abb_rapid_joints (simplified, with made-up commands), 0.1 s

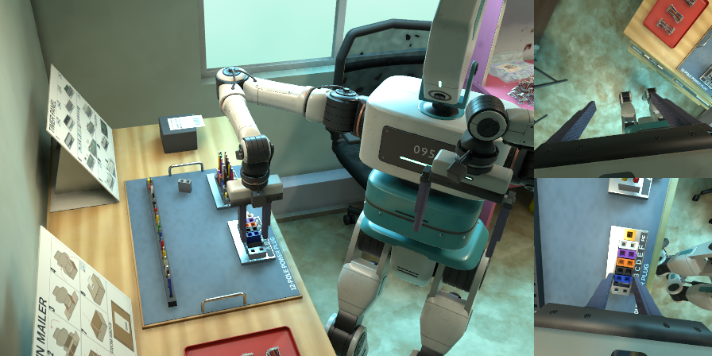R joints 102 87 -105 134 -92 87 1, 303 -345 65, 0 -1 -100, -72 69 0, 45. L joints 135 35 -98 106 -50 98 -109, 350 130 314, 0 0 -100, 0 -100 0, 128. Torso joints 312. Base. Camera 1253 233 1035, -71 -40 -58, -51 86 2
T_ROB_R: MoveAbsJ [101.8,87.1,-105.0,134.5,-92.1,87.5,1.2], v10, fine, tool0;
T_ROB_R: g_MoveTo 45.2;
T_ROB_L: MoveAbsJ [134.8,35.4,-97.9,106.4,-50.0,97.6,-108.8], v10, fine, tool0;
T_ROB_L: g_MoveTo 128.0;
Set_torso [311.7];
Set_base [0.0,0.0,0.0];

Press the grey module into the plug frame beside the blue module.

T_ROB_R: MoveAbsJ [103.1,87.4,-103.4,134.5,-90.1,89.5,1.4], v80, fine, tool0;
Set_base [-0.2,0.0,0.0];
